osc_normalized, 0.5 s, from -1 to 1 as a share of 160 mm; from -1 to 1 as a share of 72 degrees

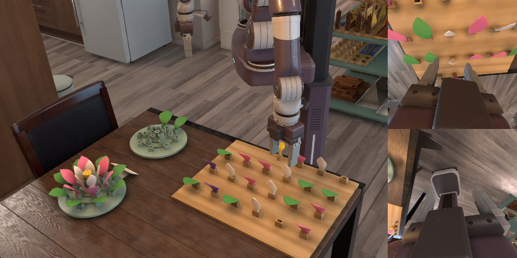R 322 -136 212, 0 0 -100, 0 -100 0, 94. L 43 511 128, 1 -2 -100, 59 -81 2, 62. Base. Camera 239 1498 872, 5 -84 -54, -100 -1 -7

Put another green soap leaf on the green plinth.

[-0.003, 0.001, 0.001, 0.000, 0.000, 0.000, -1.00, -0.349, 0.196, -0.113, 0.003, 0.001, 0.190, -0.33, 0.000, 0.000, 0.000]
